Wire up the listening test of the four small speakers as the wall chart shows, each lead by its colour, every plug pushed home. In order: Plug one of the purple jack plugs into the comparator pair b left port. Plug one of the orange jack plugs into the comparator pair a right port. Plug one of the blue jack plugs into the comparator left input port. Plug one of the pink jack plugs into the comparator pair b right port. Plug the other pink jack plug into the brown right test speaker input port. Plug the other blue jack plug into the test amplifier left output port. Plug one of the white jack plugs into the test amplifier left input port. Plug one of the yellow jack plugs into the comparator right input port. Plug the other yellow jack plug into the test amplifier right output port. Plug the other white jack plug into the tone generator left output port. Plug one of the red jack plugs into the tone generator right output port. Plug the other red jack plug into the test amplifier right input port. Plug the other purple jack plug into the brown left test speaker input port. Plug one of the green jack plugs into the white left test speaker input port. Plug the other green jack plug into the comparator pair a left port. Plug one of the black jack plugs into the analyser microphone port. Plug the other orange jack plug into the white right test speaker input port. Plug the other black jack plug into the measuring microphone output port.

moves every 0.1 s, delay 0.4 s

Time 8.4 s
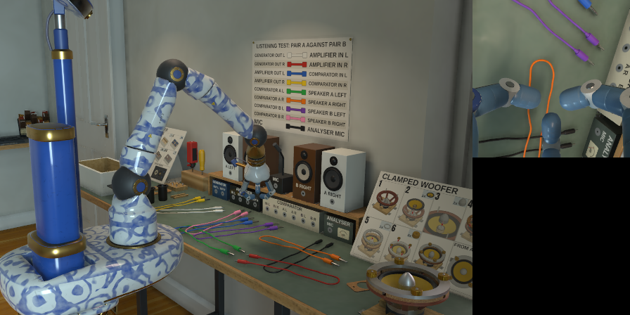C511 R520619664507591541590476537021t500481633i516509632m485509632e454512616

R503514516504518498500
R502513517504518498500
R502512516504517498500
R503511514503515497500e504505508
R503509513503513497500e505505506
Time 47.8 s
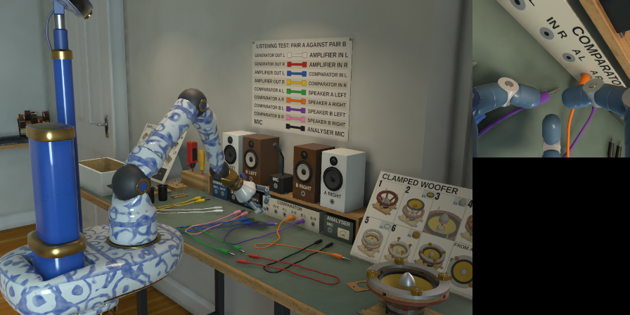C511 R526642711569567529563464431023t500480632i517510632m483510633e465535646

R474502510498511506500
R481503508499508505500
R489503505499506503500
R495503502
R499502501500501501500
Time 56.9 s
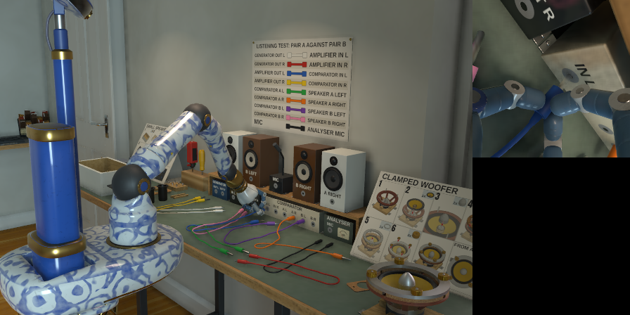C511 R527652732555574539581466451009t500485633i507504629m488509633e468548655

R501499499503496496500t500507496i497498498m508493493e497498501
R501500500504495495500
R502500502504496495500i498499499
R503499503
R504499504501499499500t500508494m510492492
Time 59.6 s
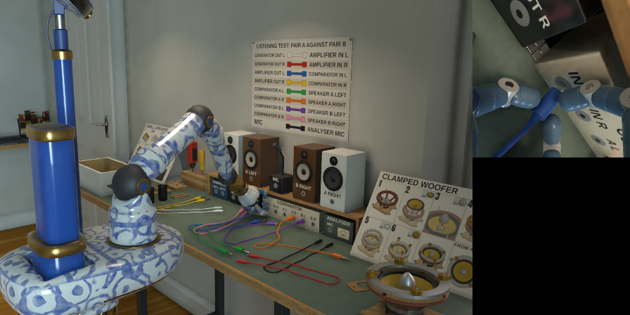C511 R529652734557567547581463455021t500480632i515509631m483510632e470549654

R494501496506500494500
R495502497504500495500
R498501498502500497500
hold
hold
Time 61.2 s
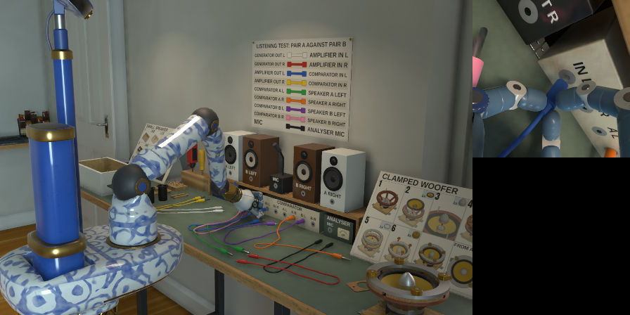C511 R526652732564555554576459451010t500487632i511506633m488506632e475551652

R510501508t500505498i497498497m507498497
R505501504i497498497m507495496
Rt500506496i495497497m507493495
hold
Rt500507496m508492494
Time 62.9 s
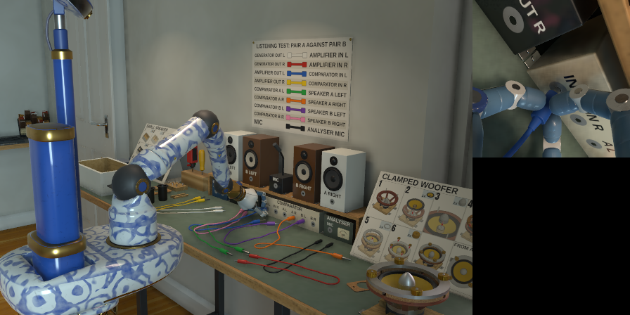C511 R529652735565554554576458451010t500485633i506504631m485509633e475553653

Rm502499499
Rm503498500
R499499499
R498499498m501499500
R497497497
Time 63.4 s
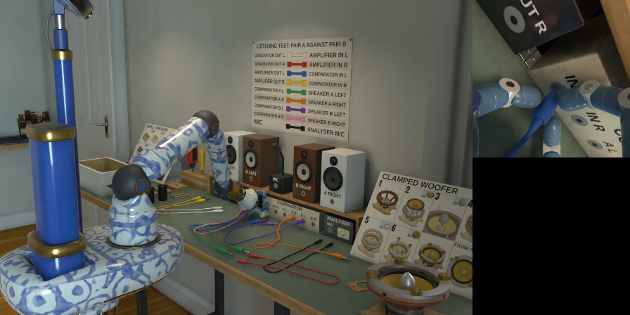C511 R529652735565554554576458451023t500481633i515508632m481512633e475554653

R496495496
R497496497
hold
hold
R499500500t500501499
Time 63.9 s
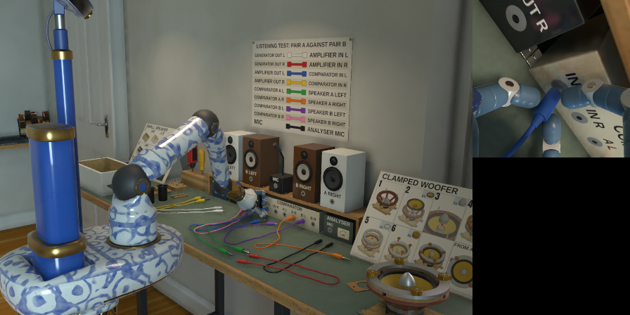C511 R529651735565554554576458451022t500480633i516509633m483510633e475553653

R498501499
R497503498
R497503497
R497503497
R497502498
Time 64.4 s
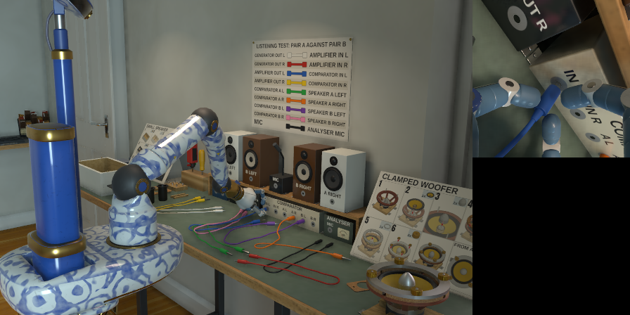C511 R527650734565554554576458451022t500481633i516509633m483510633e474551652

hold
hold
R500500500t500502500i498499500m502499500
Rt500505500i496498500m504497500
hold
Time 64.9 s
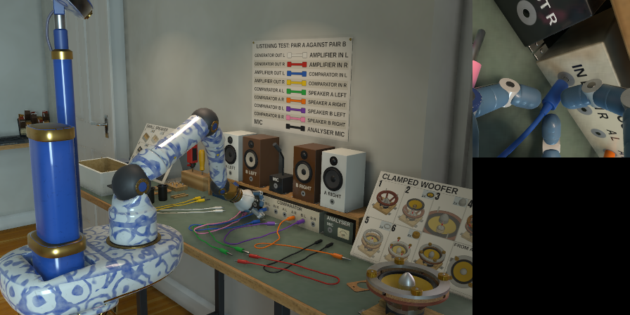C511 R526652733565554554576458451022t500481632i516509633m483510633e474552652

Rt500504500i496497500m504497500
Rt500504500i496497500m505498500
Rt500504500i496497500m502499500
Rt500504501i495498500m500501500
Rt500504500i495498500m499501499
Rt500499500i499500499m501500499
Rt500502498i496497496m507496496
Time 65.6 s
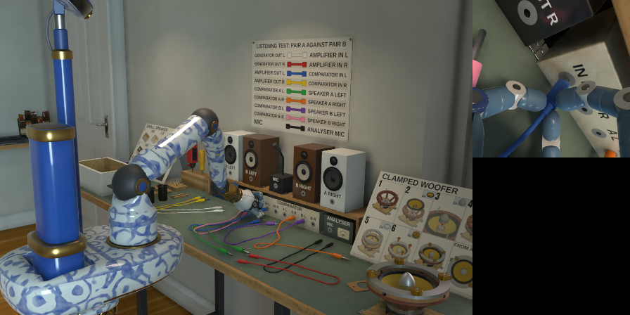C511 R526652733565554554576458451011t500487632i511506633m488507633e474552652

hold
R501500500t500503498i495497497
R502499501t500504497
R504499503i495497497m507496496
R507499505t500505496i494497496m508495495
R509499506t500506497
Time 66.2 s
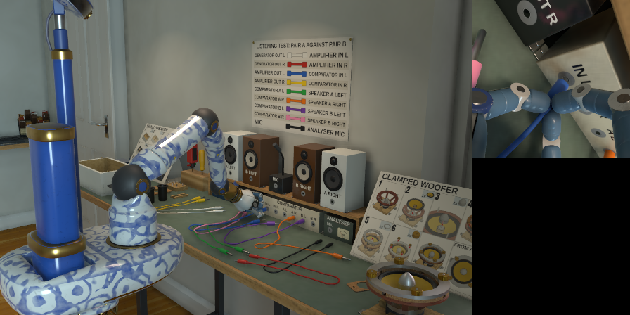C511 R526652733565554554576458451006t500490632i508505632m489507633e474552652

R510500507500500500500i495497497
R509500507
R508500506t500505497i495497497
Rt500504498i497498498m507497497
hold
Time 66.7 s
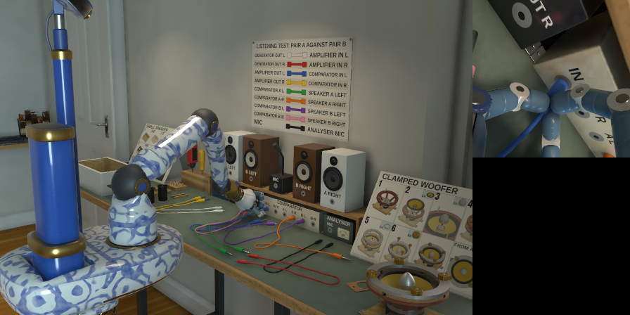C511 R528651734564555554576458451006t500489632i507504632m488506632e474552653

hold
R505500503
R503500501t500503499m506498498
R502500501t500501500i499500500m502499500
Rt500499500i501500500m499500500
R502501501t500498500i502501500m499501500
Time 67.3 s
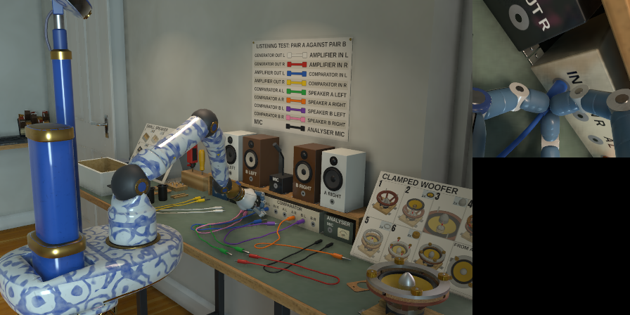C511 R528651734564555553577458451006t500489632i506504631m487506632e474553653

Rt500497500m498501500
Rt500497500i503502500m497502500
Rt500494500i507504500m494504500
R501500500t500495500i508504501m495504500
Ri507504502m498502501
Rt500498501m501500501
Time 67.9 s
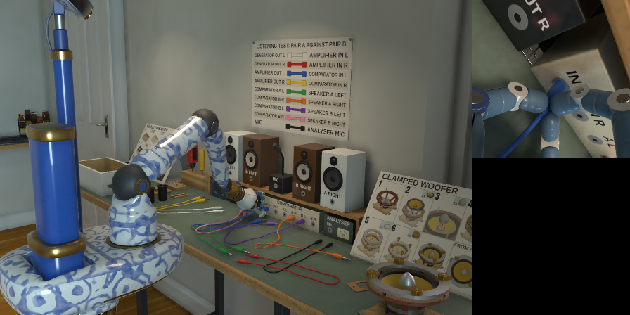C511 R528651734564555554576458451008t500487632i507504631m487506632e475552653

hold
R499500499
R498499499
R498497498
R497495498m500501500
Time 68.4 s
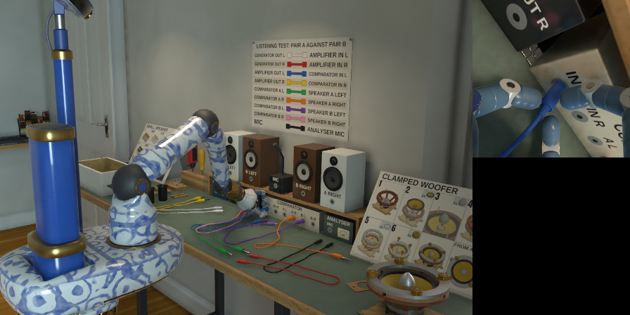C511 R529652734564555554576458451022t500481632i516509632m482510633e475553653

R496493498499498501500
R495491498499496501500
R494490497498494502500
R492490497497492502500
R490489498496489503500
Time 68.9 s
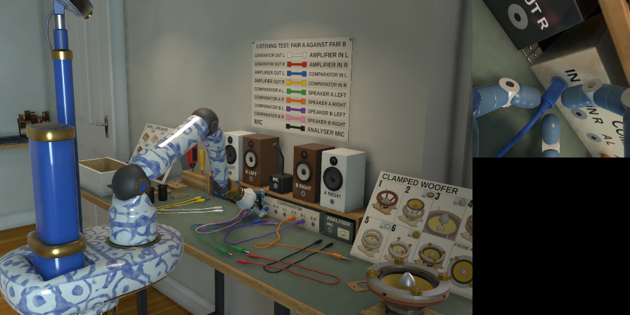C511 R528651734564555554576458451022t500481633i516509633m483509633e474551652

R490489498496487504500
R489491499495485504500
R488492500494484504500
R488491500494483504500i501500500
R488492500494483504500
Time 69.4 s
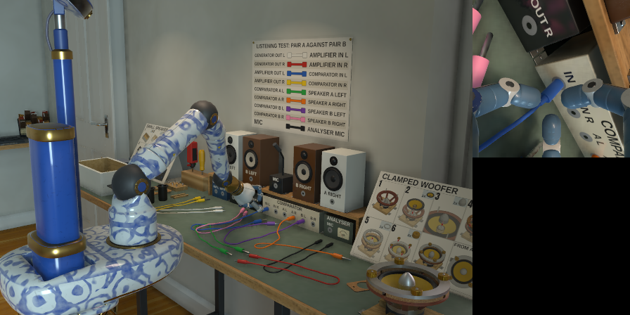C511 R523645733555559559583459463022t500481633i516509633m483510633e474544647

R488492501494483504500
R488492501494483503500
R489493501494484503500
R490495502494485503500
R491498503495486502500
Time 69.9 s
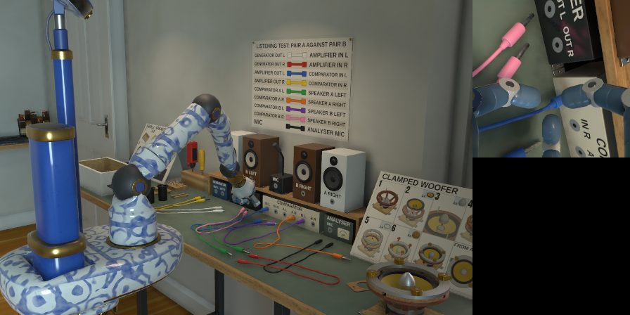C511 R516641733533569565592462494023t500481633i517509633m483510633e477539639

R494499503496489501500
R496500503496492501500
R496501504497494501500
R498502503499496501500
R500503502
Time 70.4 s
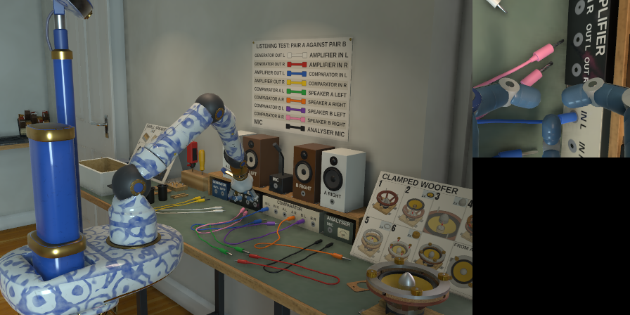C511 R510639733511577563591467524023t500481633i517509633m483510633e480539635

R500502502
hold
hold
hold
hold
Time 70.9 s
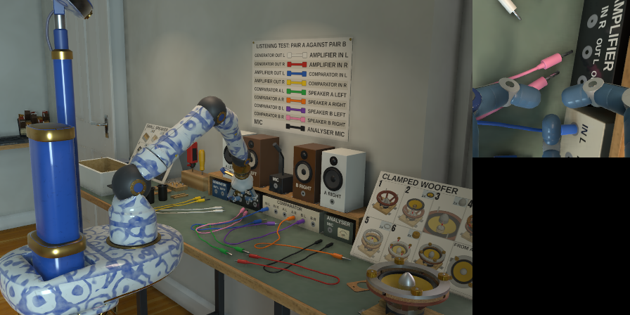C511 R508640735504580560589470534023t500481633i517509633m483510633e481541636

R500501503500498500500t500498500i502501500m498501500
R500503506500497500500
R500507512500495500500
R500509517500492500500
R500511522500490500500
R499512524500488499500
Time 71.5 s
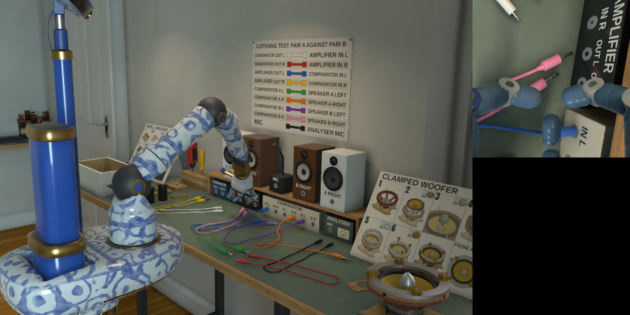C511 R508640736503579561588470535023t500480633i517509633m483510633e482542636

R499513524500489499500
R500513522500491500500
R500512517500493500500
R501511512500495500500
R500508507
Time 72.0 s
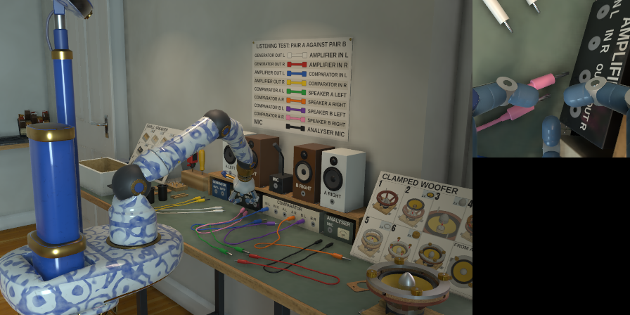C511 R507645746494580560582470549027t500479633i519510633m481511633e485554643

R501505503
hold
R500500500
hold
hold
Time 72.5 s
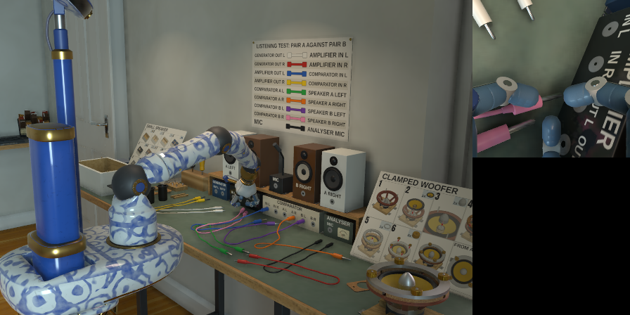C511 R507651754487581558575470559027t500479633i519510633m481511633e485567650

R500502500501500500500
R500505500
R499508500501499500500
R499509500
R500508499500503500500
R501505499500508500500
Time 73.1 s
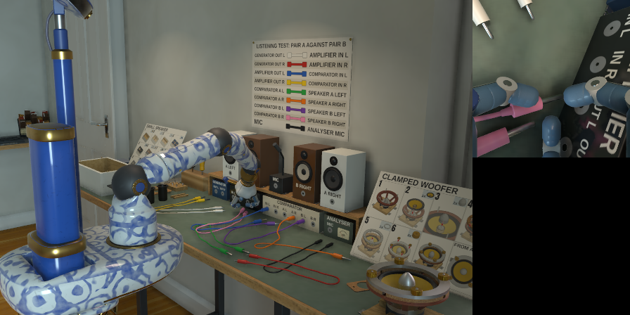C511 R508653754487580559575470558027t500479633i519510633m481511633e486568650

R500502498500513500500
R500501497500517500500
R500499498500518500500
R501499497500518500500
R501500497499518500500
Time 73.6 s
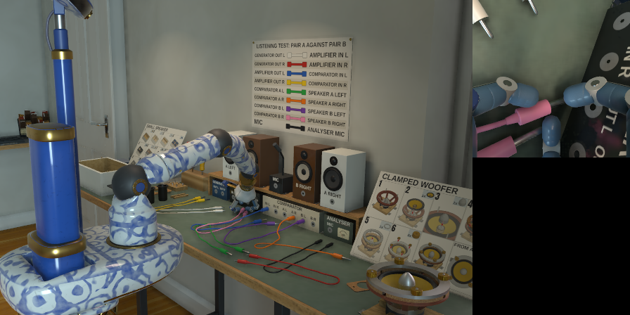C511 R508657754491580560579469553027t500479633i519510633m481511633e486569650

R501500497499517500500
R500500496500513499500
R499500495500509499500
R499501495
R499502497
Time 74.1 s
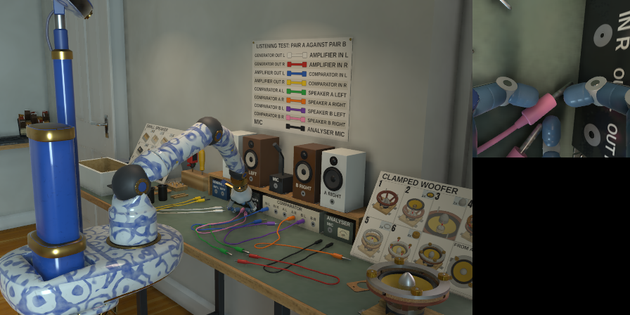C511 R508657752510580560592470524027t500479633i519510633m481511633e478559654

hold
hold
hold
hold
R500501500
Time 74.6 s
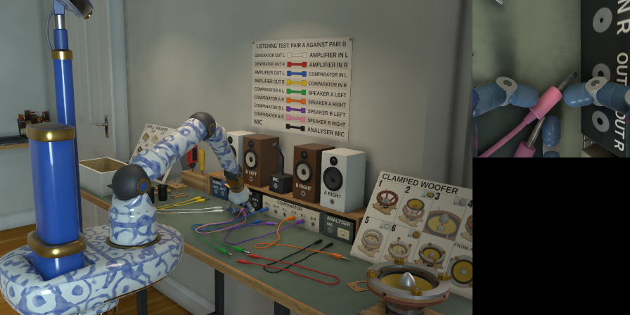C511 R508657750517580558594470514027t500479633i519510633m481511633e472555657

R500502500
hold
Rt500499500m500499500
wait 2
R500502500500501500500
R499502500
R499502500500501500500
R499502501500502500500
hold
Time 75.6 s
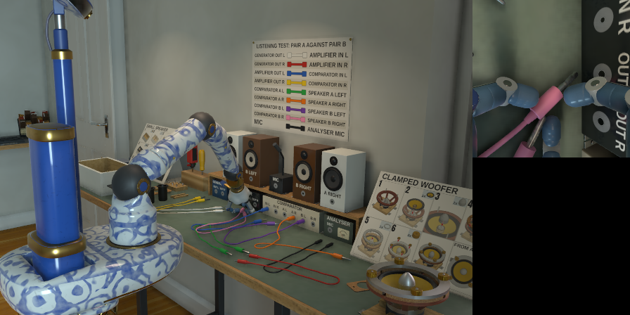C511 R508657750517580558594470514027t500479632i519510633m481511633e472555657

Rt500498501
hold
Rt500504501i495498500m504497500
hold
Rt500505500m504497500
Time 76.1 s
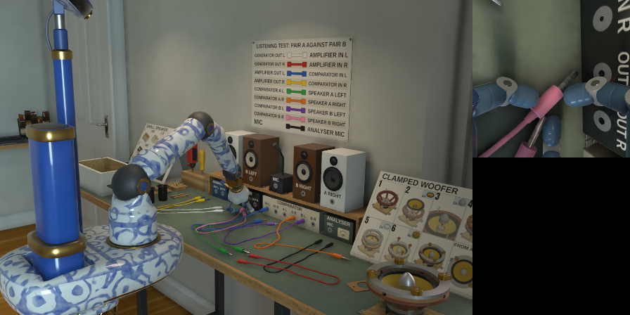C511 R508657750518580557595470511026t500479632i519510633m482511633e471555658

R500501500t500499500i495497500m499500500
Ri496497500
Ri496497500
Rt500500499i499500499m501499499
Rt500503499i497498498m504497498
Rt500504498i495498496m506496497
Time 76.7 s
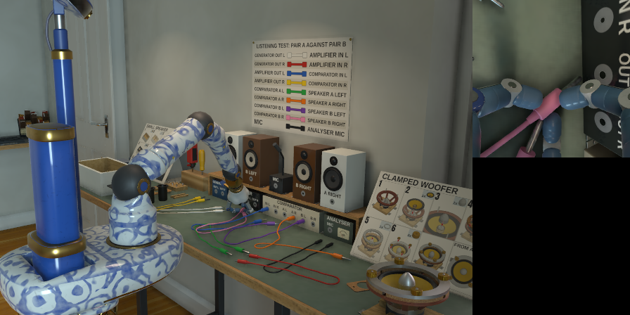C511 R508658751518580557595470511018t500483633i514508633m485509633e470555658

hold
Rt500502499i496498498
R500501500t500502499
Ri499499500m503498498
hold
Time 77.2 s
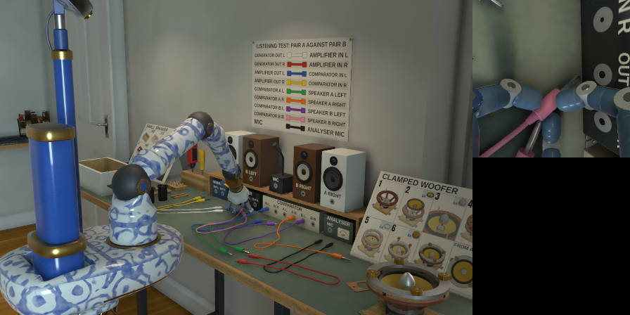C511 R508658751518580558595470511015t500483632i511506632m486508632e470555658

hold
Rm503497498
Rt500502499
hold
hold
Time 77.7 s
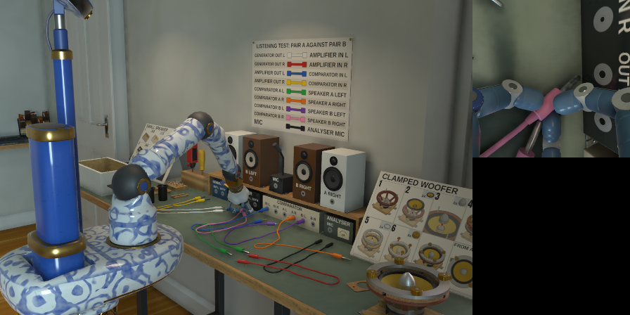C511 R508658751518580558595470511012t500483632i509506630m487508632e470555658

Rt500504498i498498500m505496496
Ri497498500m506495496e504501498
hold
Rt500504497i497498499e506502496
Rm506495495
Re507503496
R500500500
R500497500
R499491499
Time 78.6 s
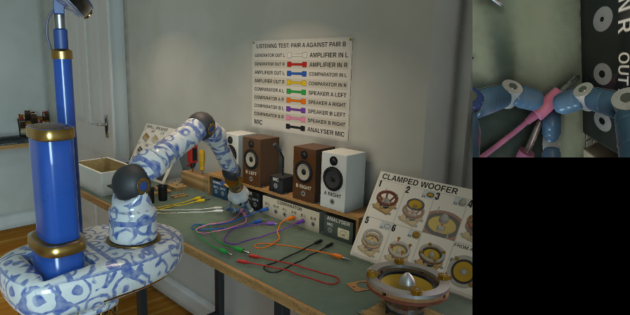C511 R508657751518580558595470511012t500483632i509505630m487508632e472555657

R499484498502500499500t500503498i501500501m504496496
R498477496503500498500i502501502
R497471494505500498500m503495496
R495464492507500498500
R494458490508501498500
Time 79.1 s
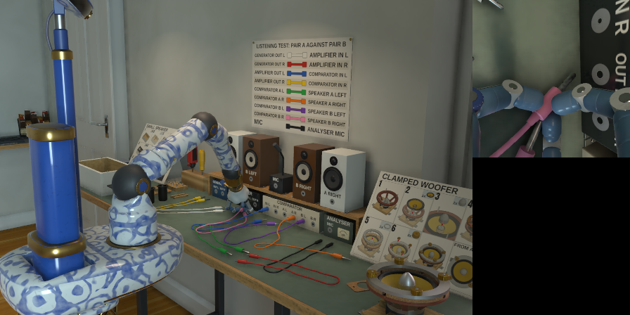C511 R508656750518580558595470511011t500484631i508504630m487508632e473555655

R493454487509501497500t500504498i499500500m504494496
R492451486510501496500t500505497i498499499
R491450484511501496500i497499499m505494495
R490451484510501497500e482468473
R491452483510501497500
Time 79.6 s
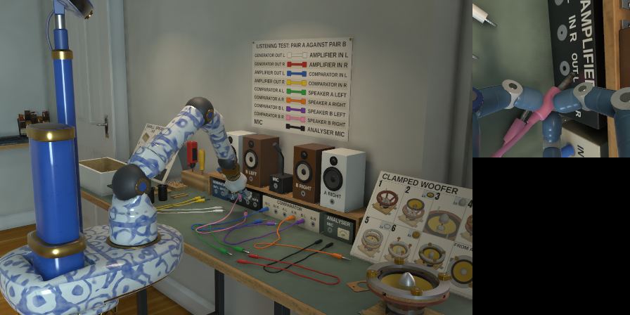C511 R506638747522572566594465507012t500483632i510505631m487508631e470540648

R490452482509501497500i499499499
R489453480509502497500
R488454480508502497500
R488453480508502496500
R488453480508501496500
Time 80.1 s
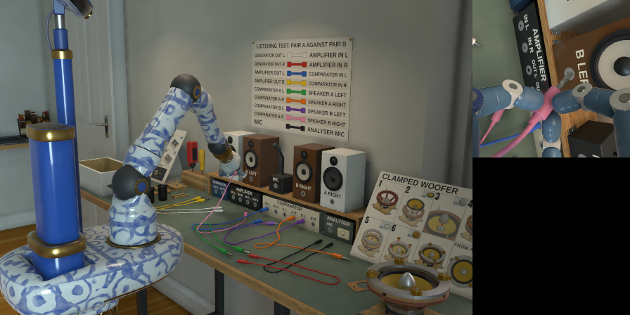C511 R501611739528556578591458498011t500484632i509505631m487508631e460522633

R488453480508501497500
R489453480508502497500
R488453480508502497500
R488452480509502497500i499500500m505493495
R489452480508502497500
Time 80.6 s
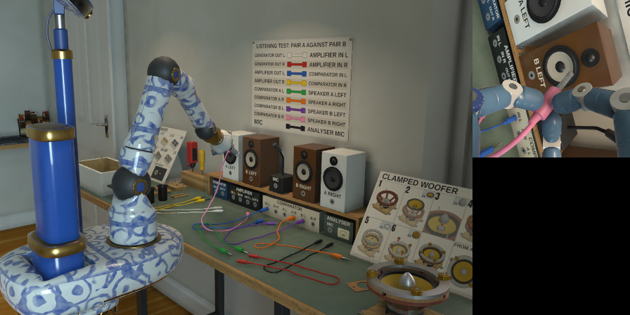C511 R495585727534541585588453488011t500484632i509505631m487508631e446509616

R489452481507501497500
R490451482507502497500
R491451483506502498500e475503471
R491450484505502498500
R492449485504502498500
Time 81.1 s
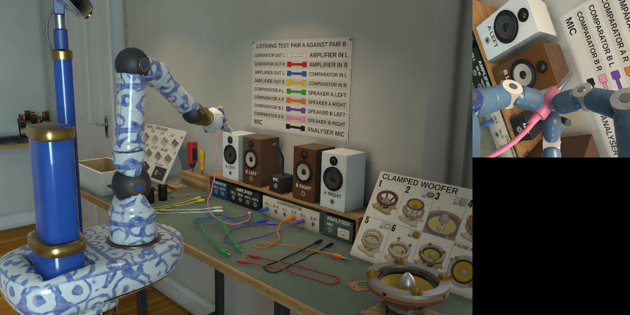C511 R488559716539526589584451477011t500484632i509505631m487508631e426504599

R492448486i500500501m505493495
R492449487501502499500
R494448487502503499500
R493448488
R493449488501502499500
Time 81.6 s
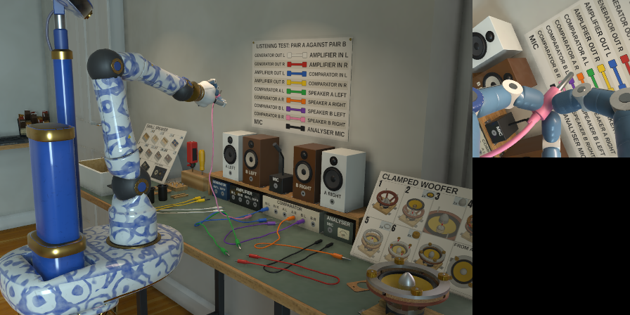C511 R483531707542515589581450470011t500484632i509505631m487508631e413506584

R493450488501502499500
R491448488502502499500
R492448488e512501498
R492448488502502499500e511499502
R493449488
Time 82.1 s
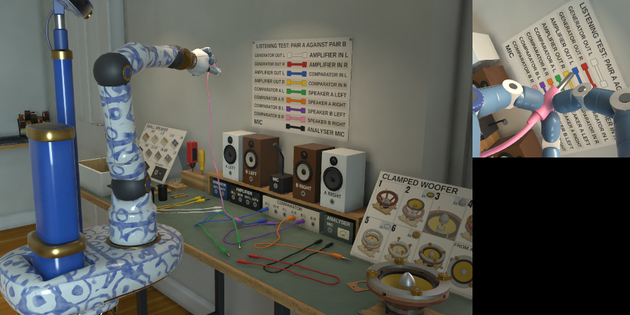C511 R479503699546512588579450465012t500484632i509505632m487507632e422508569

R493452489501502499500
R494457490501502499500
R494464492
R495471493502501500500
R497478495502501500500
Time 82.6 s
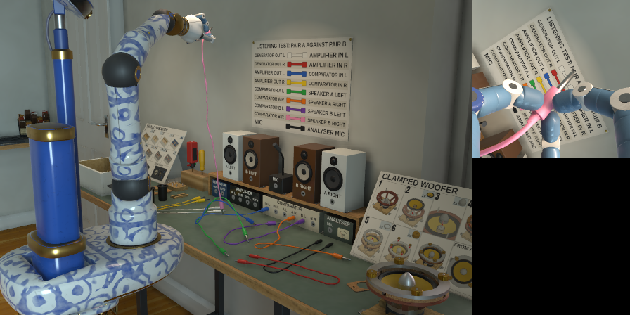C511 R475475692549509587577450462012t500483632i509505632m487507632e428508568

R498485497
R499492499
hold
hold
hold
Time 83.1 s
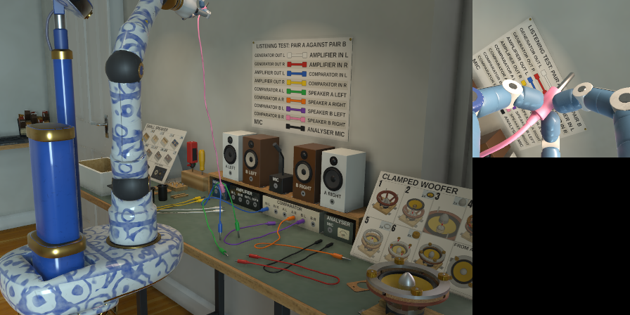C511 R472457688551508586576450459012t500483632i509505632m486507632e428506575

hold
hold
hold
R499500502
R497500504
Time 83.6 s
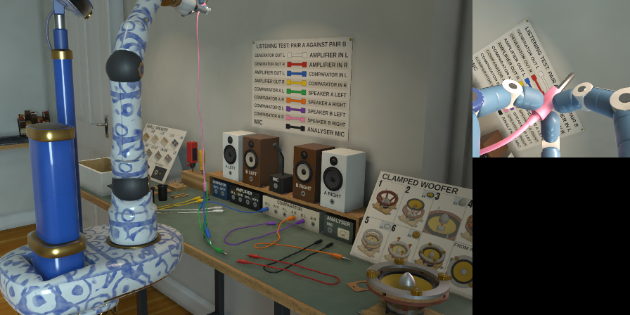C511 R472455688551507585576450458012t500483632i509505632m486507632e428506575

R495499507
R494499510
R492500512
R491501514
R490503515
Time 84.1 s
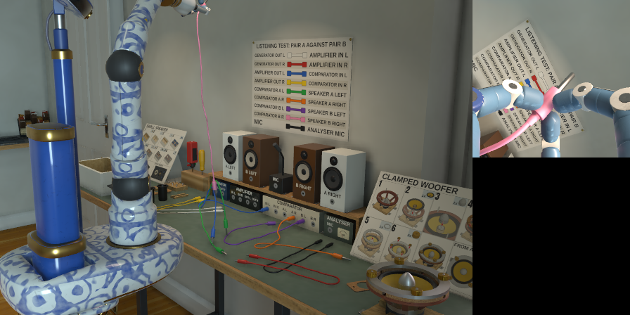C511 R471455689551507586576450459012t500483632i509505632m486507632e428506576

R489506516500499500500
R489509517500498500500
R489511517500498500500
R488514518500498500500
R487517519500497500500
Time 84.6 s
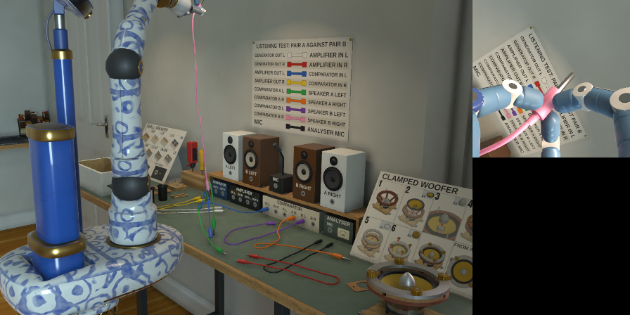C511 R467456695551507585576450459012t500483632i509505632m486507632e427505581

R487520520500496500500
R487522520500496500500
R487523520500496500500e502500502
R487523520500496500500
R488522519500496500500
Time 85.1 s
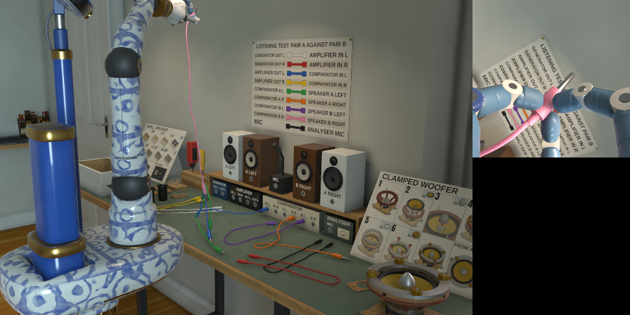C511 R460463705548507587578450462012t500483632i509505632m486507632e426505584

R490522516500496500500
R491523514500496500500t500504497i501499500m505495496
R492522512500496500500t500503498m504496497
R494522509500496500500t500504497i501500500
R495522507500496500500
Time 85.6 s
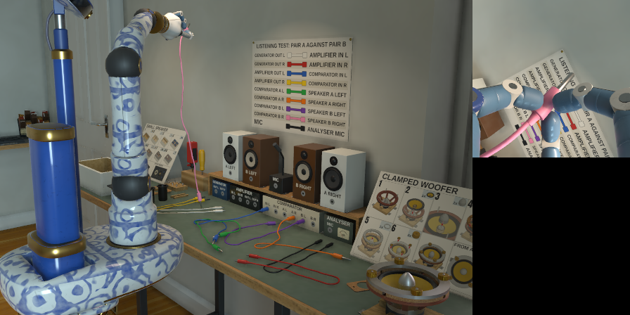C511 R453475717542507591580450467012t500483632i509505632m486507632e425505585

R497520505500497500500
R498518504500497500500
R498515504500497500500
R498512503
R498509502500499500500
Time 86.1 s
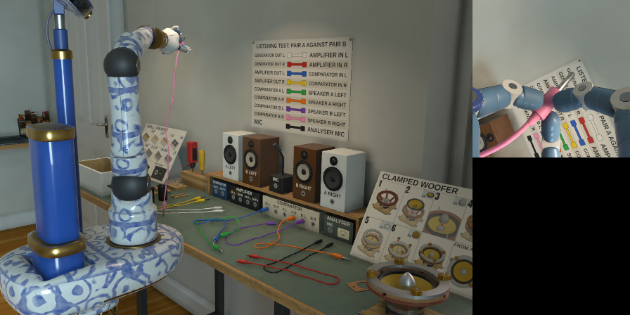C511 R449488723535507593582450473013t500483632i510505632m487507632e424505585

R499507501499499500500t500502499i501501501m503497498
R502506499499500501500t500503498i500501500m503496497
R504508496499501501500i499500500m504496497
R507512492499502501500i500501500m503497497
R510517488498504501500t500502499m502497498
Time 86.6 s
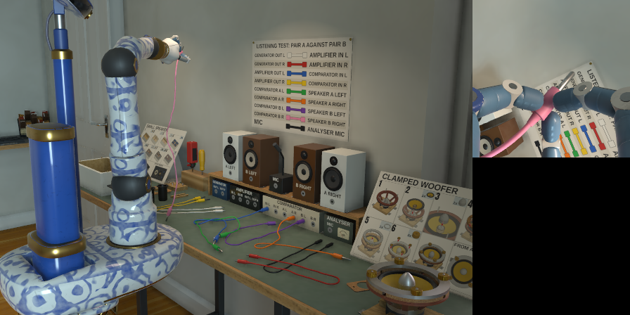C511 R447495725531506595583450476013t500483631i510505632m487507632e423505585

R514524484496505502500e498502488
R517529481495506503500i499499499m503496497e498503486
R520535478495507503500i497499498m503497498e495503485
R523538475495508503500e493503485
R524539474494509503500t500503498i497499498m504496497e493503486
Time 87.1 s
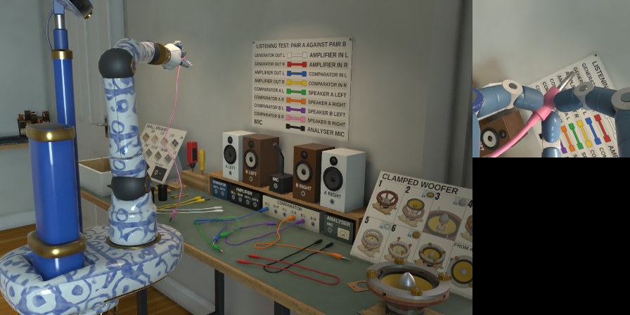C511 R451501722534509594583450475013t500483632i510506632m487508632e421505582

R524540474494509503500t500504498i498498499e493503489
R523541474494509503500i498498499m505495496e493503491
R523540474494508503500t500505497e493503493
R524540475494508504500e494502496
R525540476494509504500e495501499
